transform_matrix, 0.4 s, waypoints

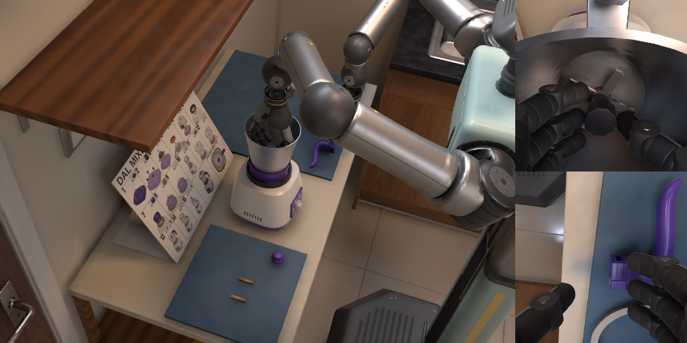R 397 -236 92, 0 -1 -100, 98 20 0, 41, tips 0 -30 145, 23 29 147, 0 29 147, -23 29 146. L 545 38 250, 0 0 -100, -97 24 0, 24, tips 0 21 145, 23 -19 147, 0 -20 147, -23 -19 146. Base. Camera 289 1053 1291, 18 -65 -74, -95 -32 5
right matrix: -0.199 0.980 0.002 0.397 0.980 0.199 -0.008 -0.236 -0.008 0.000 -1.000 0.092; gripper: 0.041; thumb: 0.000 -0.030 0.145; index: 0.023 0.029 0.147; middle: 0.000 0.029 0.147; ring: -0.023 0.029 0.146
left matrix: -0.242 -0.970 0.005 0.545 -0.970 0.242 0.001 0.038 -0.002 -0.004 -1.000 0.250; gripper: 0.024; thumb: 0.000 0.021 0.145; index: 0.023 -0.019 0.147; middle: 0.000 -0.020 0.147; ring: -0.023 -0.019 0.146
base: 0.000 0.000 0.000

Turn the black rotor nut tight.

right matrix: -0.199 0.980 0.002 0.397 0.980 0.199 -0.009 -0.236 -0.009 0.001 -1.000 0.092; gripper: 0.042; thumb: 0.000 -0.031 0.145; index: 0.023 0.029 0.146
left matrix: -0.691 -0.723 0.004 0.544 -0.723 0.691 0.000 0.039 -0.003 -0.003 -1.000 0.249; gripper: 0.007; thumb: 0.000 0.012 0.142; index: 0.023 -0.015 0.146; middle: 0.000 -0.014 0.145; ring: -0.023 -0.015 0.145
